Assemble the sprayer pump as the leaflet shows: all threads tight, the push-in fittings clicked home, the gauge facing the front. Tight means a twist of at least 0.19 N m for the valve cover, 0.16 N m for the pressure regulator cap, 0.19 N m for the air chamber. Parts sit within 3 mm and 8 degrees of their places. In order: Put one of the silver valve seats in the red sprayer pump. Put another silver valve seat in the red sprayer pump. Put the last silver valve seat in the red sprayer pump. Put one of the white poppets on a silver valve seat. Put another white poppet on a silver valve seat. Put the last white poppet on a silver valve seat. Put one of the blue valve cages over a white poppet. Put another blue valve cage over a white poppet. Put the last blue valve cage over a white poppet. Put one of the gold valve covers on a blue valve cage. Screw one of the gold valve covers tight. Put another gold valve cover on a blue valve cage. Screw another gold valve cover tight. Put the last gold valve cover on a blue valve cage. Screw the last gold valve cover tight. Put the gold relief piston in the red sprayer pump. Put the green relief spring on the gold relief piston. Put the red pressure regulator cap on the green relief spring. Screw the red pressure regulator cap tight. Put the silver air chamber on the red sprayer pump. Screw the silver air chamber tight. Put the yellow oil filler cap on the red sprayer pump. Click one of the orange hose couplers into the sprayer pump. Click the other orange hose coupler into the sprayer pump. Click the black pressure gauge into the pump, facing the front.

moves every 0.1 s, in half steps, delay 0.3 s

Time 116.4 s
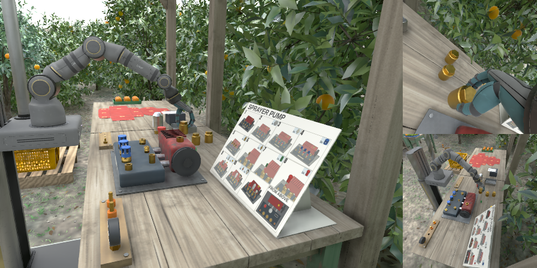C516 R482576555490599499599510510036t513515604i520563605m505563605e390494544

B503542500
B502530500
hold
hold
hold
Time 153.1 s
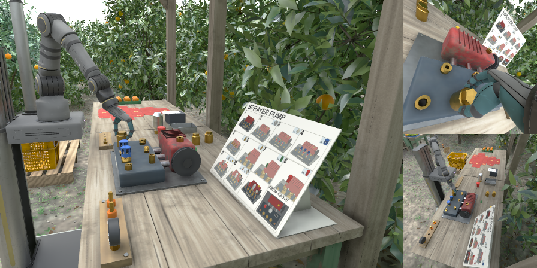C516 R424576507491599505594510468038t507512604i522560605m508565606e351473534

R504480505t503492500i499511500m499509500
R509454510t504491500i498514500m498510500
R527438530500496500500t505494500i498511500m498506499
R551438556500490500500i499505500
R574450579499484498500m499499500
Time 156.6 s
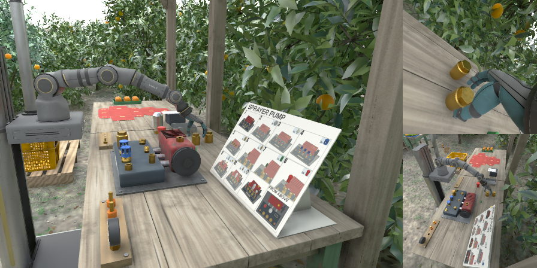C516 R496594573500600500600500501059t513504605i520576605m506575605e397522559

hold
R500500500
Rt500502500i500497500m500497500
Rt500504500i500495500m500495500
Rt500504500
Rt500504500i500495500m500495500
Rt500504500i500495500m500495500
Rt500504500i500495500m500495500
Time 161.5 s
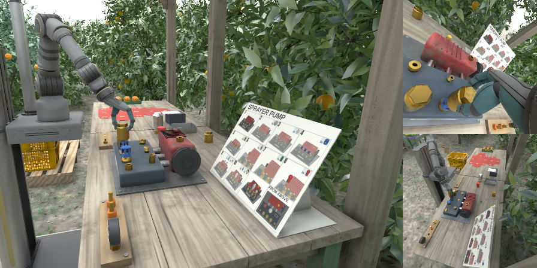C516 R430564488500600500599500484036t512513605i521562605m505562605e351474530

R500518500
R500522500
R500526500
R501528502
R500530500
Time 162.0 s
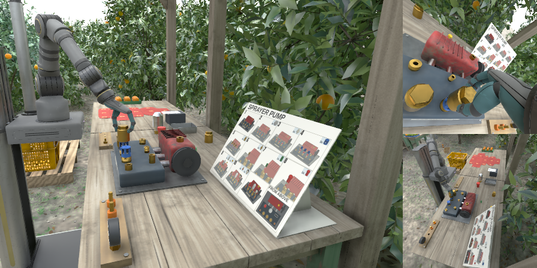C516 R430567489500600500599500484036t512513605i521562605m505562605e352475528

R501530502
R501530502t503528492
R501528502
R500520500
hold
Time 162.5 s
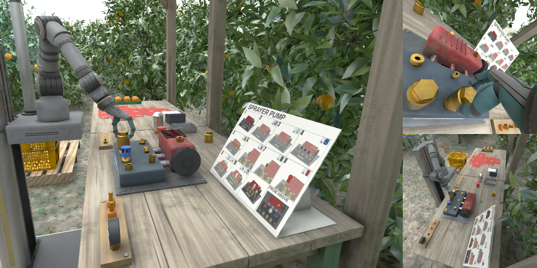C516 R430573489500600500599500484036t512513605i521562605m505562605e353477525

hold
hold
R500502500500530500500
R498504501500560500500
R498502501500576500500
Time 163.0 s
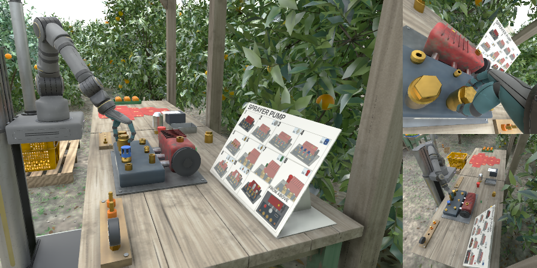C516 R430575489500600500599500484036t512514604i521562605m505562605e354478523

R498504501500576500500t504528492i498485496
R500502500500570500500
R500502500500566500500e566512610
R501502502498568501500e571528621
R501504502498580501500
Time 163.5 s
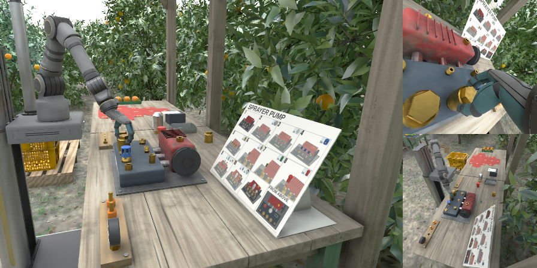C516 R430575488500600501580501440036t513514604i521562605m506562605e361476537

R500502500498592501500e590580658
R501500502496606501500
R502498501496624501500e589648641
R503498503496640501500
R503498503496650501500
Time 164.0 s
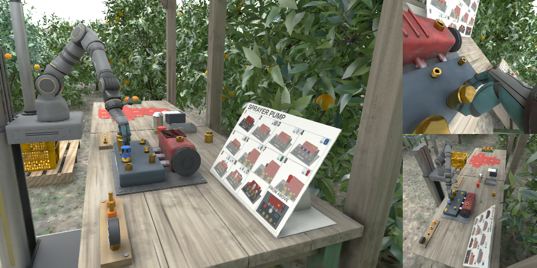C516 R429576488500600502541502409036t514514604i521562605m506562605e377486563

R503500503496654501500
R503500503496656501500
R501500504497638503500
R501500502497594503500
R501500502499550502500
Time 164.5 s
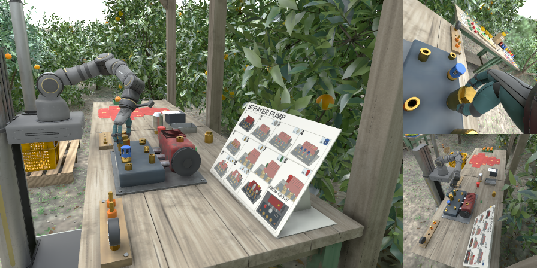C516 R430575488501600501437501422036t512514604i521562605m505562605e392514571

hold
hold
hold
hold
R501500502500496500500t502517497i498491499m500490498
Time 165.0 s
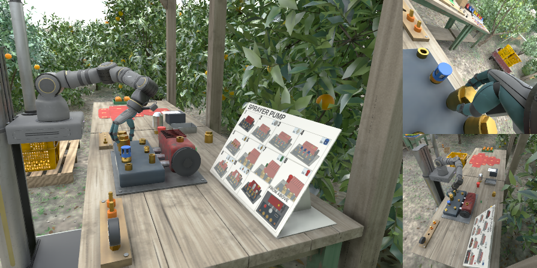C516 R430575488500600500417500445036t512514604i521562605m505562605e396519561

R501500502500492500500t500503500i500498500m500498500
R502500501500490500500t500499500i500501500m500501500
R502502501500486500500t500499500i500501500m500501500
R502502499502468499500t500498500i500502500m500502500
R502500499501446498500t500498500i500502500m500502500
R501498498505410496500t500493499i500507499m500507499e470454564
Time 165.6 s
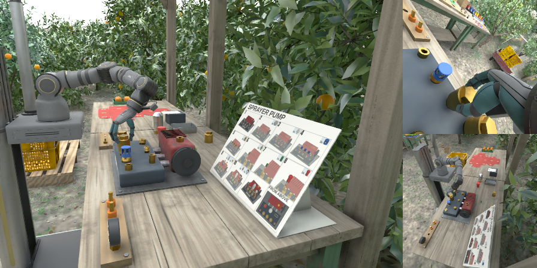C516 R430575489500600500419500442039t513512605i521564605m505564606e395519563

R499498498507382496500t500494500i499508500m500508499
R499498498508362498500t500496500i499505500
R498498499508352498500t500499500m500502500
R499500498508348500500t500501500
R500502500507350502500i500499500
